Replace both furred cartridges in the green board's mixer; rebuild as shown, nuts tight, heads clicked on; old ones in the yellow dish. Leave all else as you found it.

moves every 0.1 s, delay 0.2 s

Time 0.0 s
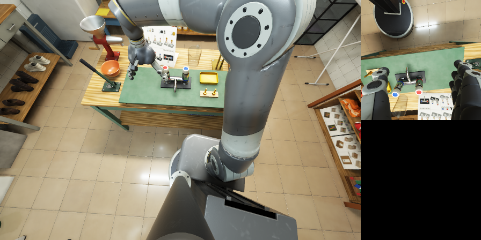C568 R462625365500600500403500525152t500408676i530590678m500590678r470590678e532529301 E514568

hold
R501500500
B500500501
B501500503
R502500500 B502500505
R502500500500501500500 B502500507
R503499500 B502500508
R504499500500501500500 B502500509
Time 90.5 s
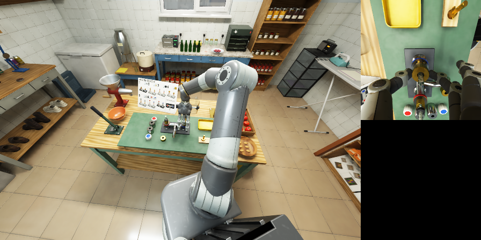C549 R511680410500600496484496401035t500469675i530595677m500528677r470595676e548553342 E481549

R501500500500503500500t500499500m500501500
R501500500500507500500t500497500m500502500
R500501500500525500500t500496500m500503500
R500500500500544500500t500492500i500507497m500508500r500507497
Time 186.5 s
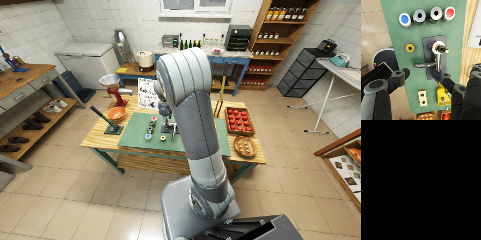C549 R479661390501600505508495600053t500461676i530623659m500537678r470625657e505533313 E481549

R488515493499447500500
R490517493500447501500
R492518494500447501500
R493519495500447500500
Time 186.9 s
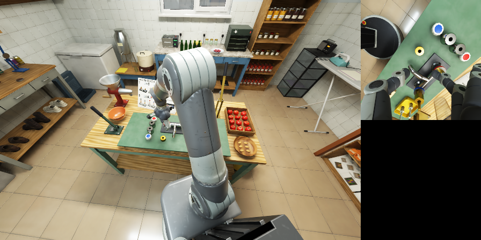C549 R473668387498600503433496574053t500461676i530623659m500537678r470625657e508535317 E481549

R493519497500448500500
R495520497500448500500
R496520498500447500500
R497521498499447500500
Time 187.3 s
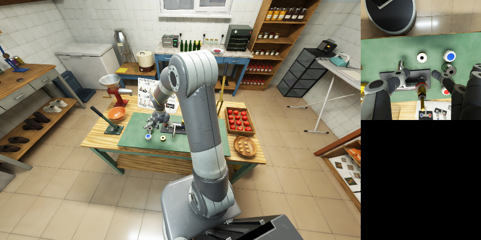C549 R469676384497600500400497502053t500461676i530623659m500537678r470625657e511539325 E481549

R497521498499448500500
R498521499500447500500
R499521499500447501500
R499520499500449501500
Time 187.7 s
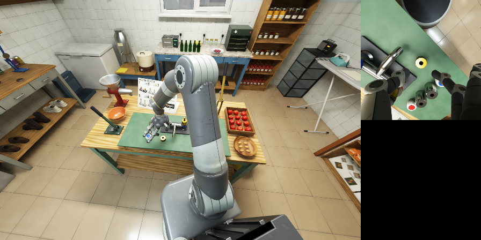C549 R468686383498600497431496428053t500461676i530623659m500537678r470625657e514545335 E481549

R499518500500456500500
R499514500500465500500
R500510500500480500500
R500506500
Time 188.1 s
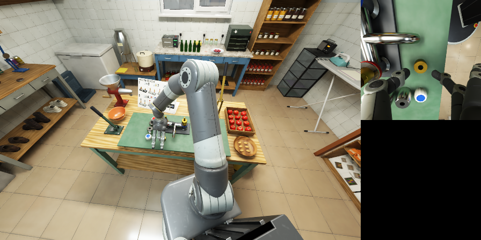C549 R468694383500600496497496400053t500461676i530623659m500537678r470625657e517552343 E481549

R500503500
hold
hold
hold
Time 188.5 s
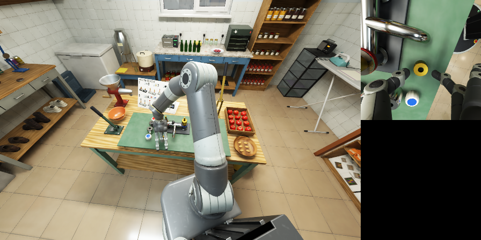C549 R468696383501600496508496400053t500461676i530623659m500537678r470625657e517553344 E481549

R500506499
R500512499
R500515499
R500513500
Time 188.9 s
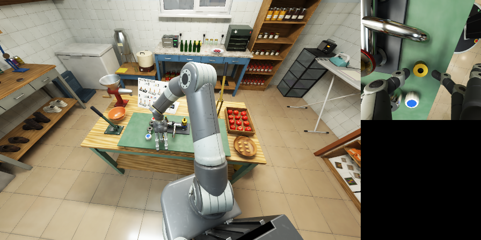C549 R468699383501600496508496400053t500461676i530623659m500537678r470625657e516554345 E481549

R500509500
R500504500
R500501500
R500500500
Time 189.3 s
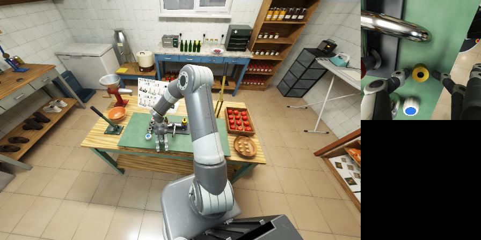C549 R468703383501600496508496400053t500461676i530623659m500537678r470625657e515557347 E481549

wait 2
Rt500505500i500502498m500495500
hold
Rt500505500m500495500
Rt500505500m500495500
Rt500505500m500495500
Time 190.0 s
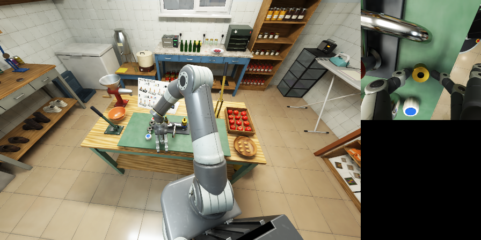C549 R468703383501600496508496400046t500464676i530622659m500534678r470625657e515557347 E481549

Rt500505500m500495500
Rt500499500m500495500
Rt500506498i500501499m500490497r500498502
Rt500514496i500498502m500479493r500494506
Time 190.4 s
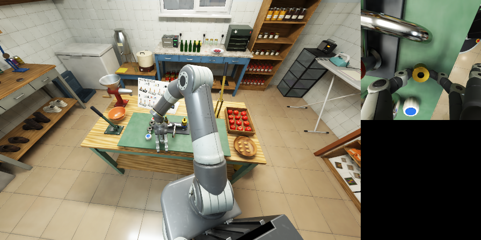C549 R467703383501600496508496400039t500467676i530622660m500529678r470625657e515557347 E481549

Rt500521494i500494505m500472489r500493506
R500498500t500520494i500492506r500492506
R500494500t500520493i500491506m500471489r500492506
R500487500i500493505r500492506
R501477501r500492505
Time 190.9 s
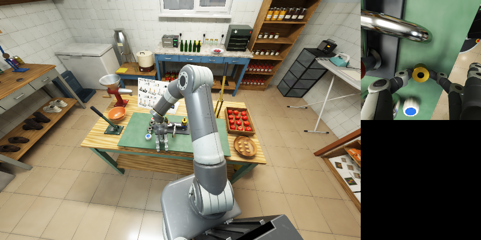C549 R468703383501600496508496400035t500469676i530614666m500528678r470616664e515556347 E481549

R501465504t500519494i500501499r500492505
R502455508r500492505
R503451514500500500500r500492505
R504452522r500492505
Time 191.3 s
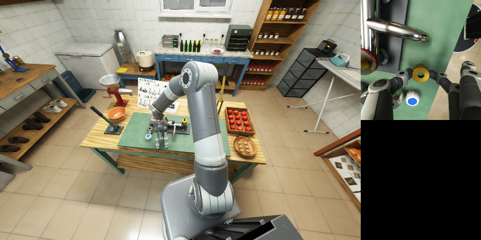C549 R468691384501600496508496400035t500469675i530605672m500528678r470607670e519549340 E481549

R506457530
R507463537
R508469541
R508475542
